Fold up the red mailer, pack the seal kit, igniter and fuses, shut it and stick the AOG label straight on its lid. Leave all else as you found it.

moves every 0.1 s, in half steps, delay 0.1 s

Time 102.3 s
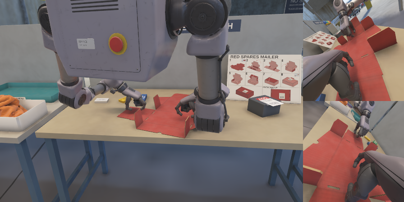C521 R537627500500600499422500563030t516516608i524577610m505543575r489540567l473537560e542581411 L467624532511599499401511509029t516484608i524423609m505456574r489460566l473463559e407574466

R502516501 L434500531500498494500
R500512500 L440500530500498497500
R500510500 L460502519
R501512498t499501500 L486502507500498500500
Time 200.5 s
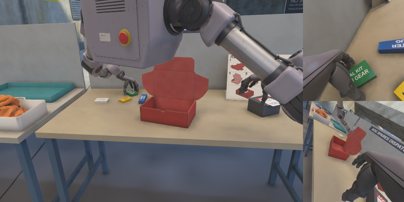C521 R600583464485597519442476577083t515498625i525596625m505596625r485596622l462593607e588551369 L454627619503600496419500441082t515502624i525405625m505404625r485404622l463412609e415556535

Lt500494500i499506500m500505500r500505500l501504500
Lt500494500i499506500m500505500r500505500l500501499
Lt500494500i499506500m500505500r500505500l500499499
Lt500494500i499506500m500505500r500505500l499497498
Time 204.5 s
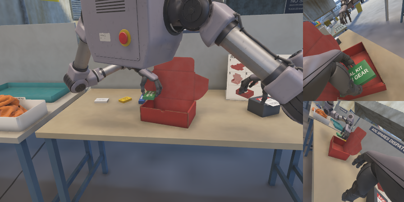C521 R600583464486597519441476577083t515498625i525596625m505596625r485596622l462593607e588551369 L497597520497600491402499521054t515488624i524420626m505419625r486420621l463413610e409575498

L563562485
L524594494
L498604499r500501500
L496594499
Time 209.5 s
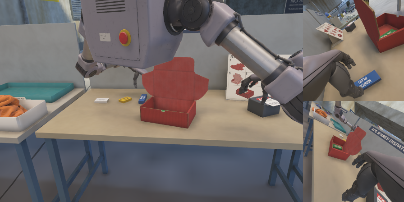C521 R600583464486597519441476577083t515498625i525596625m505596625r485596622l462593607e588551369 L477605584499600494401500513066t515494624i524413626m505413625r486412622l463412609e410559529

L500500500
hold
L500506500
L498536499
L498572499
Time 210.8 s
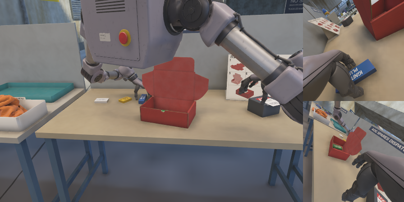C521 R600583464485597519442476577083t515498625i525596625m505596625r485596622l462593607e588551369 L477626584500600495401500513066t515494624i524413626m505413625r486412622l463413609e416565525

Lt500495500i500504500m500505500r500505500l501505500
Lm500505500
Lt500496500i500504500m500505500r500505500l501504500
Lt500496500i500505500m500505500r500505500l501504500
Lt500496500i500505500m500505500r500505500l501504500
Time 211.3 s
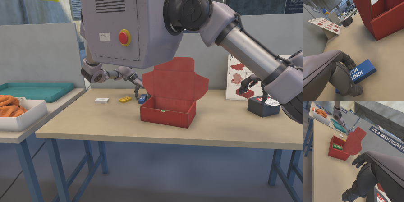C521 R600583464485597519442476577083t515498625i525596625m505596625r485596622l462593607e588551369 L477626584499600495401500513056t515489624i524417626m505419625r486418622l465418609e416565525

Lt500496500i500505500m500505500r500505500l501504500
Lt500496500i500505500m500505500r500505500l501504500
Lt500496500i500505500m500505500r500505500l501504500
Lt500496500i500505500m500505500r500505500l501504500
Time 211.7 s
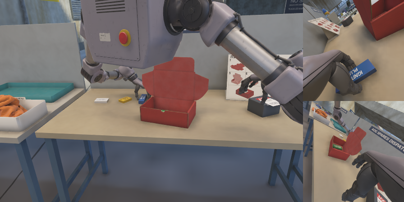C521 R600583464485597519442476577083t515498625i525596625m505596625r485596622l462593607e588551369 L477626584499600495401500513045t515484624i523423626m505425625r487424622l466424609e416565525

Lt500496500i499505500m500505500r500505500l501504500
Lt500496500i499506500m500505500r500505500l501504500
Lt500495500i499506500m500505500r500505500l501504500
Lt500495500i499506500m500502500r500505500l501505500
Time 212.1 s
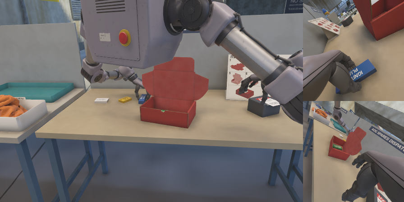C521 R600583464485597519442476577083t515498625i525596625m505596625r485596622l462593607e588551369 L477626584499600495401500513035t515480625i523430626m505431626r487430622l467429609e416565525

Lt500499500i500501500r500505500l501505500
Lt500494499i500502499m500502499r500501500l501506500
Lt500489498i500504499m500503499r500501500
Lt500486497i500506498r500502499
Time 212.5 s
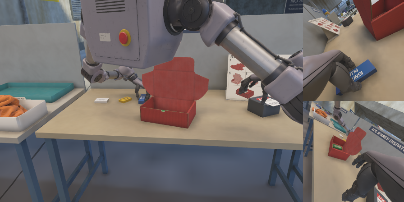C521 R600583464485597519442476577083t515498625i525596625m505596625r485596622l462593607e588551369 L477626584499600495401500513033t515480625i522432626m505432626r487433622l468434610e416565525

L500498500
L500488500t500487497i499507498m500504499
L498472499r500501500
L490446494500502500500
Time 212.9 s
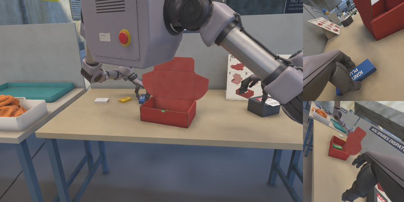C521 R600583464485597519442476577083t515498625i525596625m505596625r485596622l462593607e588551369 L477625584499600495401500513031t516479624i522432625m505432625r487433622l468435610e415565525

L476428485497504500500
L452440464497506500500
L430468443497508500500
L422484426494510500500
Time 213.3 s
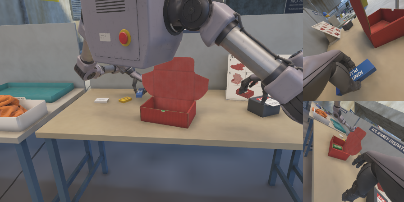C521 R600583464485597519442476577083t515498625i525596625m505596625r485596622l462593607e588551369 L470613579499600495401500516031t516479624i522432625m505432625r487433622l468435610e400558523

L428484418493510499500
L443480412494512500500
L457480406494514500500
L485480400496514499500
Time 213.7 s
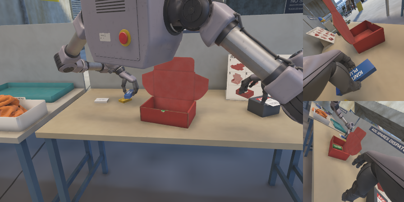C521 R600583464485597519442476577083t515498625i525596625m505596625r485596622l462593607e588551369 L456609561498600492403500524031t516479624i522432625m505433625r487433622l468435610e380542518

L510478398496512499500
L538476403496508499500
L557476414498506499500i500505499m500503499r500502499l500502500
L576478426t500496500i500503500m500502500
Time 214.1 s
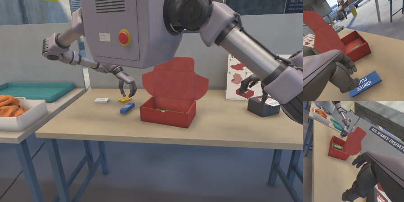C521 R600583464485597519442476577083t515498625i525596625m505596625r485596622l462593607e588551369 L459605540498599489405501531015t516467622i522438624m505436624r488434622l468436610e375535516

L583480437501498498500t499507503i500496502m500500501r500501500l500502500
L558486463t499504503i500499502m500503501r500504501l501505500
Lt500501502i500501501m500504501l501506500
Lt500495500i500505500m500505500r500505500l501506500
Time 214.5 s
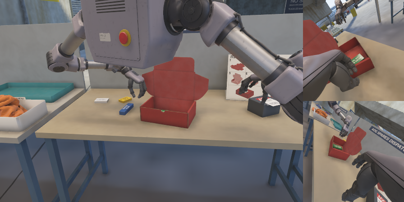C521 R600583464486597519441476577083t515498625i525596625m505596625r485596622l462593607e588551369 L473601529498600491405501531018t515471624i522437626m505438625r488437622l469440610e381548511

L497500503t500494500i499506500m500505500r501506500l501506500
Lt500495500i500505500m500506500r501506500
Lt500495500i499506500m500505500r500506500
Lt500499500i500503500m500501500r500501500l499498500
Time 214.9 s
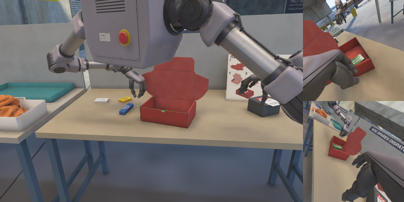C521 R600583464485597519442476577083t515498625i525596625m505596625r485596622l462593607e588551369 L473601530498600490405501531005t515464625i521444626m505445626r488444622l471447610e381548511

L492504506t500504500i501494500m500493500r499493500l499493500
L481510513t500509500i501489500m500489500r499492499l497488500
L474514518503500500500t500511500i501487500m500488500r499492499l497486500
L473514519t500512500i501488500m500488500r499490500
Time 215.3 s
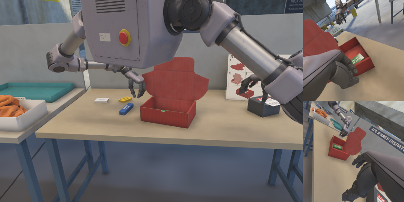C521 R600583464485597519442476577083t515498625i525596625m505596625r485596622l462593607e588551369 L470602532498600490405501531016t515469625i522438626m505438625r488439621l469438610e379544512

L476514519t500512500i501488500m500489500r499489501l498489500
L476514519502500501500t500512500i501488500m500489500r499488501l498489500
L476514519t500511500i501489500m500489500r499488500l497487500
L474514518503500500500t500511500i501489500m500489500r499487500l498489500
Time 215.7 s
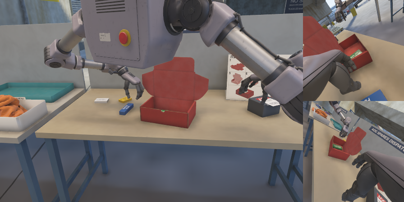C521 R600583464485597519442476577083t515498625i525596625m505596625r485596622l462593607e588551369 L465605536498600492405501531044t515483625i523423626m505424626r487426622l466424610e376540514

L474514518t500509500i501491500m500491500r499489500l499494500
L473514519503500500500
L475514521l499497500
L476514519503500500500
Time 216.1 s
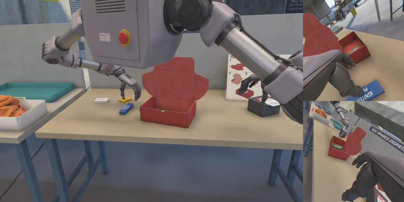C521 R600583464485597519442476577083t515498625i525596625m505596625r485596622l462593607e588551369 L460608540498600493405501531065t515493625i524413626m505413626r486413622l464415610e375535515

L476514519
L476514519
L481510513502500501500
hold
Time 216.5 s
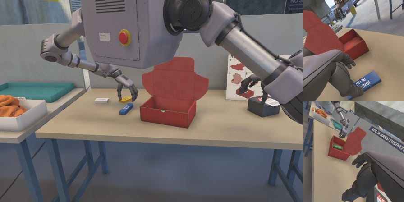C521 R600583464485597519442476577083t515498625i525596625m505596625r485596622l462593607e588551369 L455611543499600494405501531066t515493625i524413626m505413626r486413622l463412609e374534515

hold
hold
L496524505
L494550508500498500500
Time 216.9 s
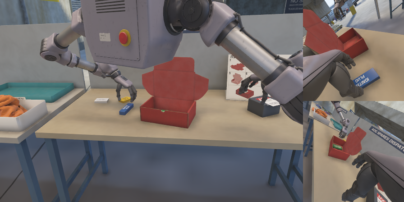C521 R600583464485597519442476577083t515498625i525596625m505596625r485596622l462593607e588551369 L454612544498600495405500531066t515493625i524413626m505413626r486413622l463412609e374536514

L496564505
L499558502
L499544502
L500528500
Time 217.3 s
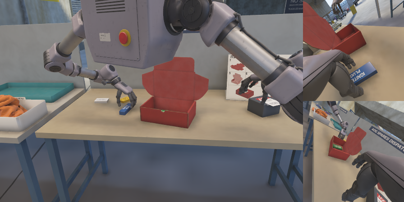C521 R600583464486597519442476577083t515498625i525596625m505596625r485596622l462593607e588551369 L453623545498600494405500530066t515493625i524413626m505413626r486413622l463412609e378547508

L500512500
hold
hold
Lt500497500i500502500m500504500r500503500l501503500
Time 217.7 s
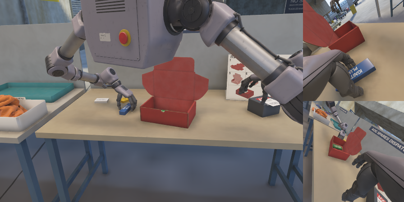C521 R600583464485597519442476577083t515498625i525596625m505596625r485596622l462593607e588551369 L453626545498600495405500530066t515493625i524413626m505413626r486413622l463412609e380551506

Lt500495500i500504500m500505500r500504500l501504500
Lm500505500r500504500l501504500
Lt500496500i500504500m500505500r500505500l501503500
Lt500496500i500504500m500505500r500505500l501504500
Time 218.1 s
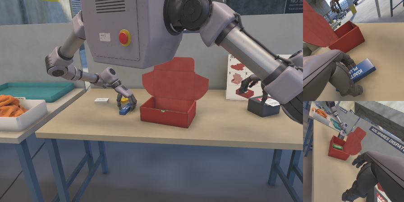C521 R600583464485597519442476577083t515498625i525596625m505596625r485596622l462593607e588551369 L453626545498600495405500530056t515489625i524417626m505419626r486417622l464417610e380551506

Lt500496500i500505500m500505500r500505500
Lt500496500i500505500m500506500r500505500l501503500
Lt500496500i500505500m500506500r500505500l501503500
Lt500496500i500505500m500506500r500506500l501503500
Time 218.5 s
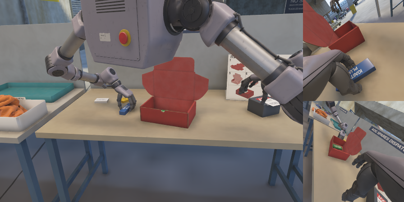C521 R600583464485597519442476577083t515498625i525596625m505596625r485596622l462593607e588551369 L453626545498600495405500530046t515485625i523422626m505425626r487423622l465421610e380550506

Lt500496500i499506500m500500499r501506500l501503500
Lt500496500i499506500r501506500l501503500
Lt500495500i499506500m500498500r501506500l501503500
Lt500495500i499506500r500503499l501504500
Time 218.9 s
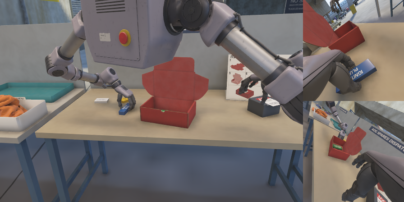C521 R600583464485597519442476577083t515498625i525596625m505596625r485596622l462593607e588551369 L453626545498600495405500530037t515480625i523430626m505426625r487431622l466426610e380550506

Lt500499500i499506500r500500499
Lt500496499i500503499m500501500r500502499l501505500
Lt501490498i500505498m500502499r500501500l501505500
Lt501483496i500507498m500504499
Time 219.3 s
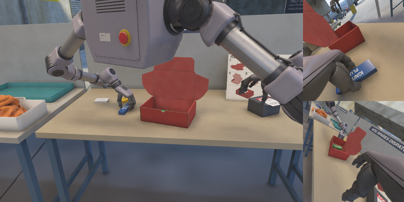C521 R600583464485597519442476577083t515498625i525596625m505596625r485596622l462593607e588551369 L453626545498600495405500530036t515480625i522432626m505426625r487432621l467430610e380550506

Lr500501500
L500494500i499509498m500503500r500503499l500502500
L500482500i499510498
L503456500
